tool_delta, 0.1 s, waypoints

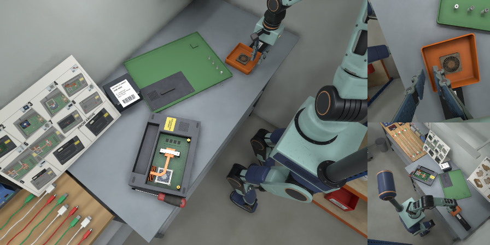R 332 820 734, 0 100 -1, -80 0 61, 22. Base. Camera 884, 0 89 45, 100 0 0

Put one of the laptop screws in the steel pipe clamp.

R500500500501498501500 B500500500
